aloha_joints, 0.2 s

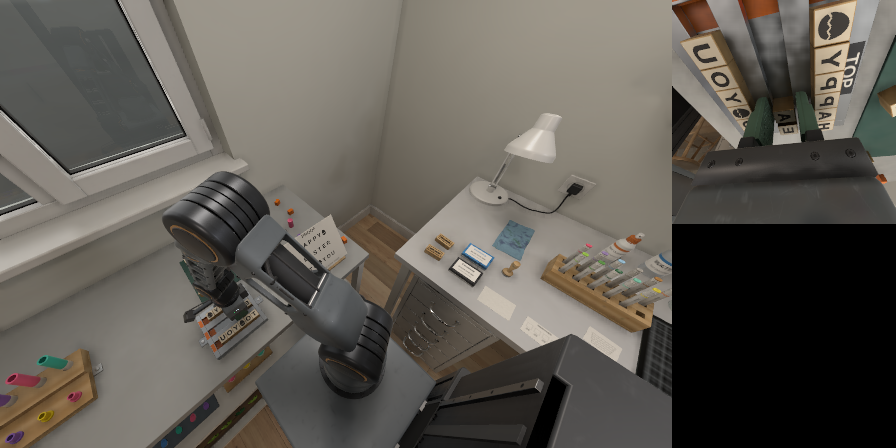R joints -23 35 123 0 22 -67, 402 147 33, 1 0 -100, 100 0 1, 30. Torso joints 477. Base. Camera -3 113 742, 48 -45 -75, -69 -73 0
[-0.406, 0.605, 2.141, 0.000, 0.389, -1.165, 0.32, 0.477, 0.000, 0.000, 0.000]

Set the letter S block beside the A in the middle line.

[-0.407, 0.566, 2.144, 0.000, 0.425, -1.164, 0.32, 0.477, 0.000, 0.000, 0.000]
